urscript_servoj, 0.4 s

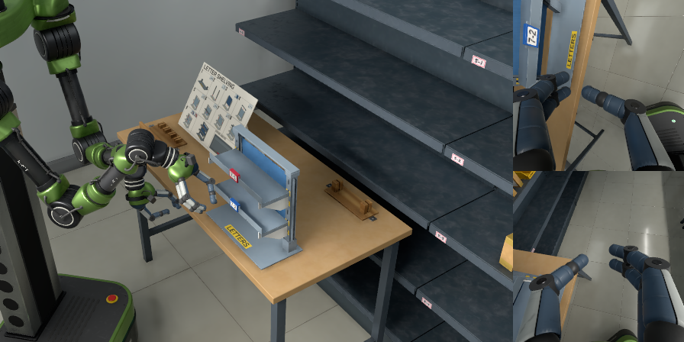R joints 0 25 116 16 -82 107, 703 -248 379, 66 -38 -65, -50 -86 0, 29, tips 0 -23 145, 12 23 146, -12 22 147. L joints -40 13 105 9 -101 87, 511 -72 166, 56 20 -80, -48 -71 -52, 18, tips 0 -13 132, 12 -48 147, -12 -47 146. Torso joints 617. Base. Camera 1105 -1548 1421, -16 81 -57, 98 20 0
servoj([0.0037, 0.4298, 2.0246, 0.2709, -1.4261, 1.8726]) # right
rq_move(197) # right
set_thumb([0.000, -0.023, 0.145]) # right
set_index([0.012, 0.023, 0.146]) # right
set_middle([-0.012, 0.022, 0.147]) # right
servoj([-0.7061, 0.2347, 1.8310, 0.1533, -1.7684, 1.5211]) # left
rq_move(219) # left
set_thumb([0.000, -0.013, 0.132]) # left
set_index([0.012, -0.048, 0.147]) # left
set_middle([-0.012, -0.047, 0.146]) # left
set_torso([0.617])
set_base([0.000, 0.000, 0.0000])

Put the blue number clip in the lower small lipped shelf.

halt
